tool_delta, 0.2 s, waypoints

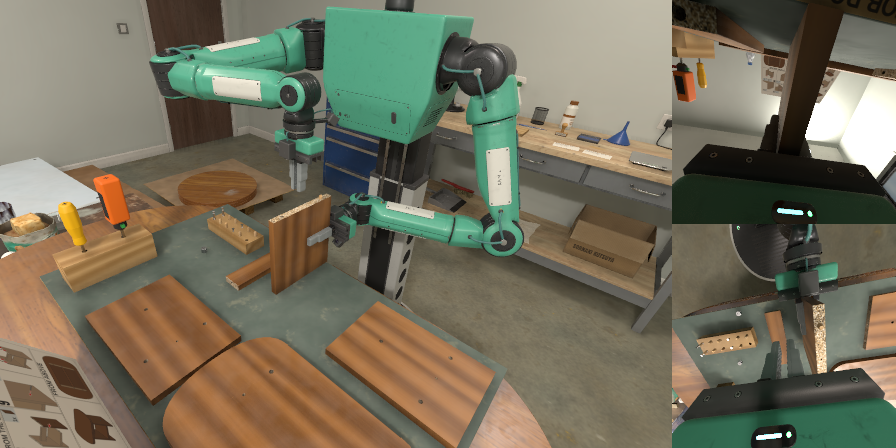R -66 360 749, -1 100 0, 76 1 -65, 9. L -38 476 697, -65 0 -76, 76 0 -65, 16. Base. Camera 772, 3 53 85, 100 -6 0

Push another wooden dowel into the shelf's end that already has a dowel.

R488464537500500500516 L500500500500500500484 B500500500
